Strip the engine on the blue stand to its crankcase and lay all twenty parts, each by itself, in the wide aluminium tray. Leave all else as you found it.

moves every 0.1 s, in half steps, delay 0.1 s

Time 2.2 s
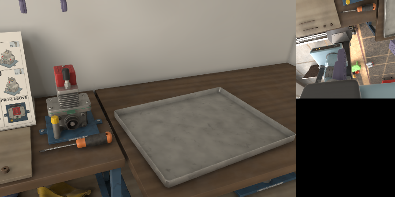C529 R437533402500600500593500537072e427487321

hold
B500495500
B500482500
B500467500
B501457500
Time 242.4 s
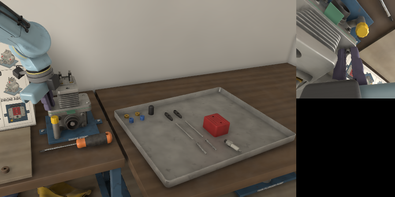C529 R433605422509599511488512401009e409507353

R498504499490386486500
R498504499489386485500
R500504497489388485500
R500504497489388485500
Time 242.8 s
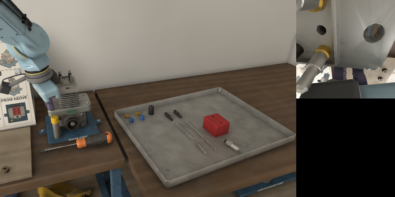C529 R432605422509599512568503427009e419503353

R500504497489384485500
R501504496490396486500
R501504498494440491500
R502504501498480496500
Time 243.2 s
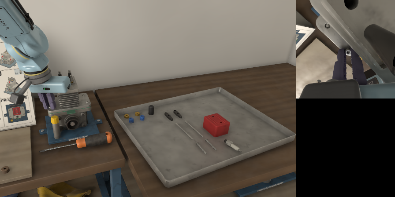C529 R432605421508599512600492496009e427501353

hold
hold
R500500500500500500500
hold
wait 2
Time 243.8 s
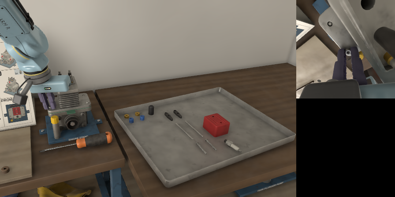C529 R432605421509599512600491500009e428501353

R500500500500502500510
R500500500500500500508
R500500500500500500500
hold
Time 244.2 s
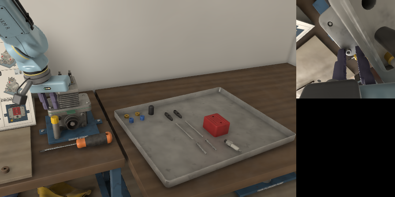C529 R431605421509599512600491500017e428501353

R502500501500506500500
R500502503504544505500
R500502507507588510500
R500502507509610511500
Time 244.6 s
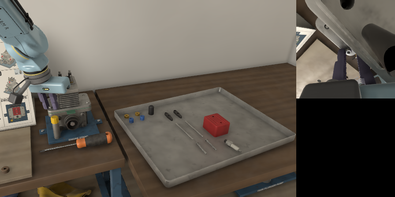C529 R431605422509599512597494478017e426501353

R501502508511616513500
R504500508512616514500
R505502503511614515500
R504502501511614515500
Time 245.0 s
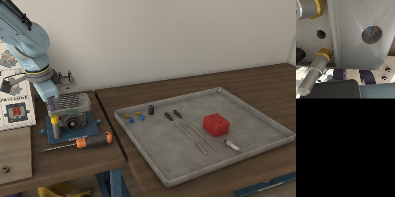C529 R433605423509599512537508407018e416504353

R503502500510614514500
R504502501510614514500
R506502499511612515500
R505502496512616514500
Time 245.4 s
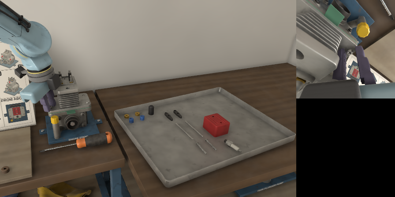C529 R434605423509599511463514408017e409507353

R503502495511614513500
R502502497511614515500
R502502497511610515500
R501500496507572510500
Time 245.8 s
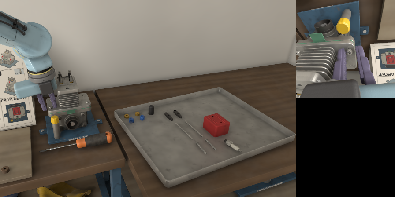C529 R435605422509599511406512469017e398513353

R495502497503526502483
R497502498500504500500
hold
hold
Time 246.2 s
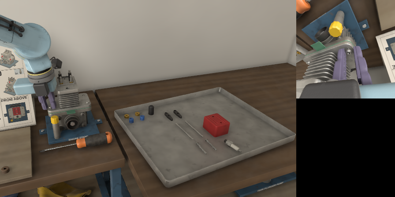C529 R434605421509599512401510491011e394516353

hold
R500502500
R500502500498494499500
R499502502496456495500
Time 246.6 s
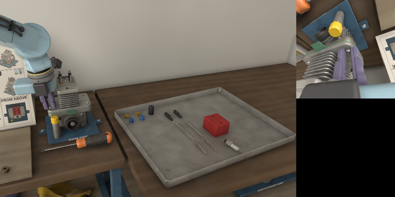C529 R434605421509599512401510490009e394516353

R498502503491412489500
R498502503489388485500
R498502503489384485500
R496502502489382485500
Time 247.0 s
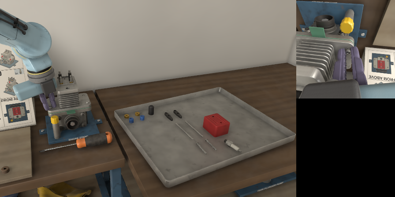C529 R434605422509599511427514433009e401511353

R496502502489382485500
R496504502490386486500
R496504499490386486500
R496504499489384485500
